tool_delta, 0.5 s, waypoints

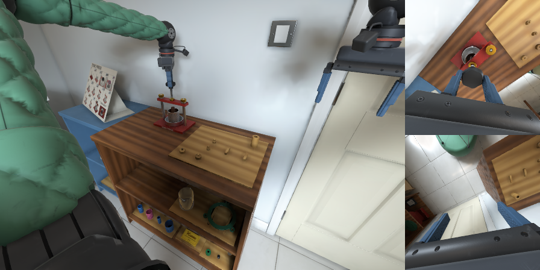R 349 151 376, 0 100 0, -74 0 68, 110. L -158 224 823, 0 100 0, 7 0 -100, 46. Camera 1261, 0 54 84, 100 0 0

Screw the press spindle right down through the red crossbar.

R500500500500500500500 L500499513500500500494
